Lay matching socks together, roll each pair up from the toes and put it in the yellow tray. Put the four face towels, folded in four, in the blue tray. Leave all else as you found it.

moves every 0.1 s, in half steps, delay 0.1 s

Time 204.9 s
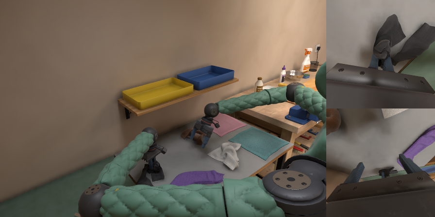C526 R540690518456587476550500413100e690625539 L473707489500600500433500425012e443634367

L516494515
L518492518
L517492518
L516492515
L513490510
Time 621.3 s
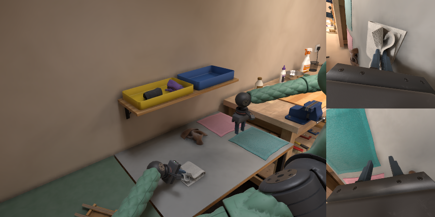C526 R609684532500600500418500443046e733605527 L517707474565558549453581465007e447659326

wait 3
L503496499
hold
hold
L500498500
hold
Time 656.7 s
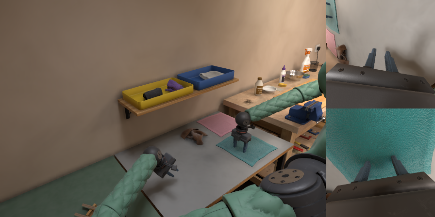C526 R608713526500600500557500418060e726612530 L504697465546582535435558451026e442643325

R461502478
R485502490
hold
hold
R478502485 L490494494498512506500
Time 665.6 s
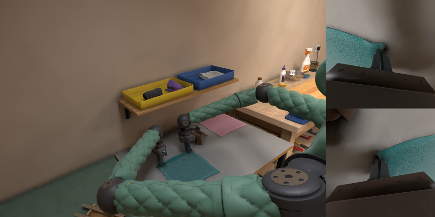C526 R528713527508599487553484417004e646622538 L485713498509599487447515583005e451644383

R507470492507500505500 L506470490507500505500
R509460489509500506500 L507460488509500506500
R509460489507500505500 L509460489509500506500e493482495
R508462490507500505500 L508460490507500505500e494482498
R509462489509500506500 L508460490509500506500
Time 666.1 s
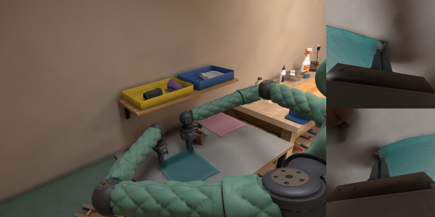C526 R530706525504600493553491416004e649618539 L486706496504600494446508584005e448641379

R513466484514500508500 L513466484512500507500
R517466479519500512500e514474503 L516466476517500511500
R519466473519500512500 L518466473521500513500
R518466473519500512500 L519466473521500513500
R517466474521500513500 L519466475521500513500
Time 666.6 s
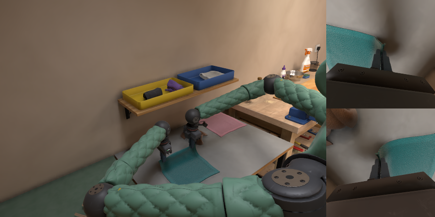C526 R533697519496600507554508416004e655610540 L489697491496600508446491584005e445638371

R519470475521500513500 L519468475519500512500
R520476472519500512500 L520474472519500512500
R524482469517500511500 L522482468517500511500
R524486467517500511500 L524486467517500511500
R524486467517500511500 L524488467517500511500
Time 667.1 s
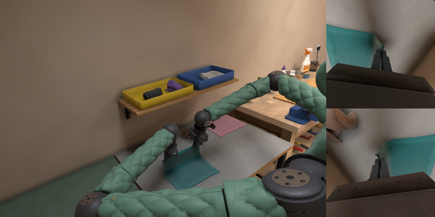C526 R538691512485596524551529419004e661606541 L494691483485596525448471581005e442636360

R522486466517500511500 L524488467517500511500
R525486465517500511500e502498501 L525488465517500511500e498502473
R525496465517500511500e498502499 L523494464517500511500e500504474
R524506467517500511500 L522506466518500514500e502514475
R522514466519500512500 L522514466518500514500e503522476
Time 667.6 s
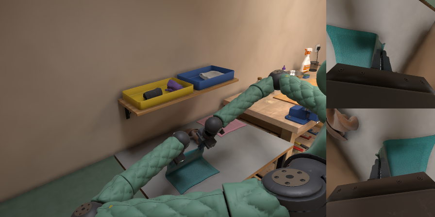C526 R544689503475589538548546425004e663605541 L500689474476589539452454575005e441636351

R522512466519500512500 L524512469517500511500e503524476
R524512467517500511500 L524512467517500511500e503522476
R524510469517500511500 L524510469517500511500
R515506480 L516504481
hold
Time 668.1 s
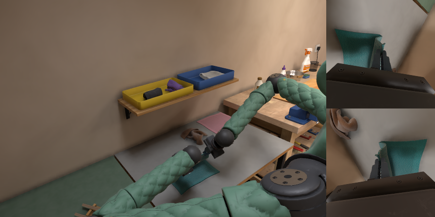C526 R549693494467579551542561433004e661610541 L506693466467579552457439566005e442641343

L503498499
hold
hold
R503496497 L503496499502498501500
R503496497502500501500
hold
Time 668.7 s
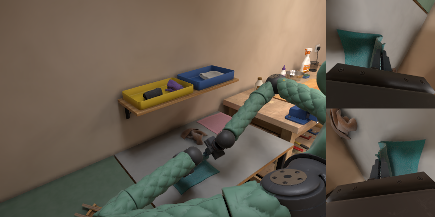C526 R549693494467579551542561433004e661611541 L506693466467579552457438566005e442642342

hold
hold
R508508490505500504500 L508508490505500504500
R516518483509500506500 L514518482509500506500
R518524477510500506500 L518522477512500507500
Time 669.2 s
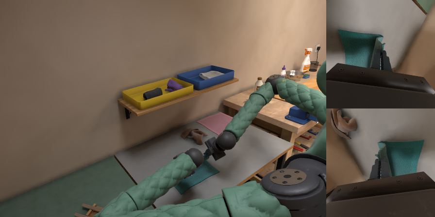C526 R550694493465577553541564435004e660611541 L507695464466577554458436565005e442643342

R516520476512500507500 L516520476511500509500
R516524476512500507500 L516522476511500509500
R516524476512500507500e482530497 L518524477510500506500
R514522482509500506500e484524496 L514524482509500506500
R510522487507500505500e490522498 L510522487507500505500
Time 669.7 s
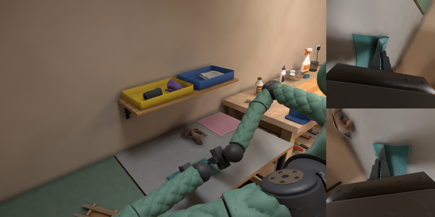C526 R554701487461569561538572442004e656619540 L510701459462569561462428558005e444649337

R508524490505500504500e493524497 L509522489505500504500
R509524489505500504500e491524496 L510522491505500504500
R509522489505500504500 L510522491507500505500
R508520490505500504500 L508520490
R507512494506500502500 L505512493504500502500
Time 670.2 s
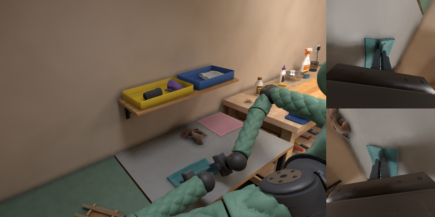C526 R556708484459565564535576445004e653626539 L512708456459565564465424554005e445654335

hold
hold
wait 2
R502496501500500500510 L502496501499500502510
R501494503500500500509 L501494503499500502509
R501492503 L501492503
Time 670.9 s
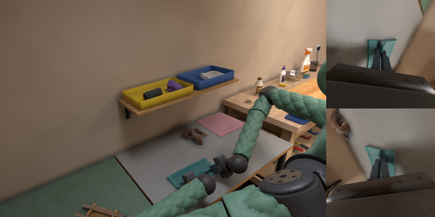C526 R556709484459564565535577446004e652627539 L512709455459564565465423554007e446655334

R501492503500500500513 L500492500500500500506
L500494500
R500494500500500500513 L501494503500500500513
R499494502 L501492503
R501492503
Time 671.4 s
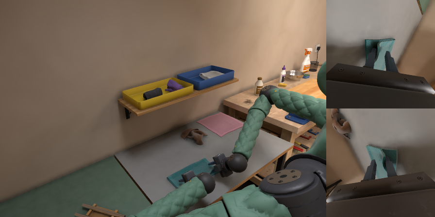C526 R555708485459564565535577446026e653627539 L512708456459564565465423554027e446655334

hold
L502496501
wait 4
L503498499
hold
hold
hold
R512498503 L495498491
R523498507498500499500 L485498483498500499500e493480480
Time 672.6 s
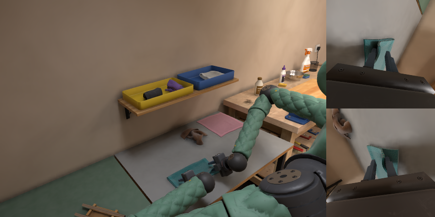C526 R555707485459564565535577446026e653626539 L512707456459564565465423554027e445655334

R528498511496500498500 L482498480
R528498511496500498500e533490505 L482496480496500498500
R528498511496500498500e531488504 L482498480497500497500
R527498509496500498503e531490504 L482496482497500497500
R529498509e533494503 L482498482
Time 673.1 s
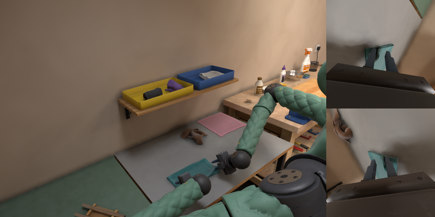C526 R561707487459566563536575444026e661624540 L507708452460566563464425556027e444650327

R528496511495500496504e537488504 L483496482494500498504
R519486516487500490500e539470505 L484484491486500492500
R513474520477500487503e545452505 L488470504477500487507
R510466523473500482500 L488464508471500482500
R510464523469500481503 L488464508469500481500
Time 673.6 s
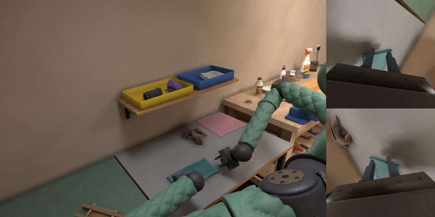C526 R567705491464575556540566437033e671617541 L502705449464574556460433562034e442643323

R511462522469500481500 L488462508471500482500
R510462517473500482500 L491464505473500482500
R507476509483500489500 L497476503483500489500
R503490503 L500488500493500495503
hold
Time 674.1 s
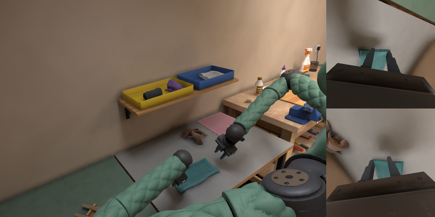C526 R569697496477590536549543424036e681605541 L499697451477590537451457576034e440634328

hold
hold
hold
hold
R516494509494512500500 L517498511496486494500
R528492520486524498503 L532498522492474488500
